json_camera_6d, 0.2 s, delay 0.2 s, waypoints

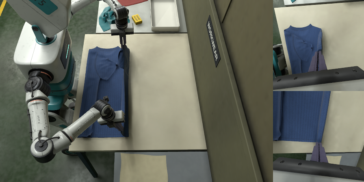R -87 205 1299, 27 50 82, 96 -15 -23, 2. L -82 -279 1473, 0 52 85, 100 -8 5, 4. Base. Camera 1310, 0 -52 -85
{"right": {"position": [-0.087, 0.205, 1.299], "rotation": [-0.012, -0.854, 0.521, 0.962, -0.152, -0.228], "gripper": 0.002}, "left": {"position": [-0.082, -0.279, 1.473], "rotation": [-0.091, -0.851, 0.518, 0.996, -0.078, 0.046], "gripper": 0.004}, "base": [0.000, 0.000, 0.000]}

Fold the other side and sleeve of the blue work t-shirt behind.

{"right": {"position": [-0.102, 0.212, 1.311], "rotation": [-0.013, -0.853, 0.521, 0.952, -0.170, -0.255], "gripper": 0.002}, "left": {"position": [-0.123, -0.259, 1.505], "rotation": [-0.090, -0.852, 0.516, 0.996, -0.074, 0.053], "gripper": 0.006}, "base": [-0.001, 0.000, 0.000]}
